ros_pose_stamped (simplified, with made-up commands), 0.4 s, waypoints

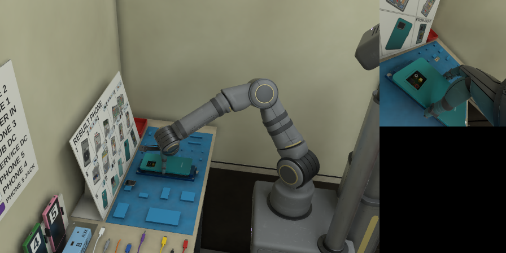R 489 -54 42, 7 -1 -100, -1 -100 1, 79, tips 13 -6 104, 17 85 105, 4 87 105. Base. Camera 265 979 928, 12 -81 -57, -99 -16 3
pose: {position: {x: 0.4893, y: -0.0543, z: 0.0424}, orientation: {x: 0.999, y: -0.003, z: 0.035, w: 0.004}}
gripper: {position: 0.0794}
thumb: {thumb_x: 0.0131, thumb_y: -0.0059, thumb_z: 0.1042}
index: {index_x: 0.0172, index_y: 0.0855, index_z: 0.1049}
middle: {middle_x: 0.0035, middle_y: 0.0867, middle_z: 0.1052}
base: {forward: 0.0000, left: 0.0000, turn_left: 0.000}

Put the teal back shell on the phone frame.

pose: {position: {x: 0.4891, y: -0.0537, z: 0.0368}, orientation: {x: 0.999, y: -0.003, z: 0.037, w: 0.005}}
gripper: {position: 0.0752}
thumb: {thumb_x: 0.0131, thumb_y: -0.0053, thumb_z: 0.1041}
index: {index_x: 0.0171, index_y: 0.0849, index_z: 0.1049}
middle: {middle_x: 0.0035, middle_y: 0.0865, middle_z: 0.1052}
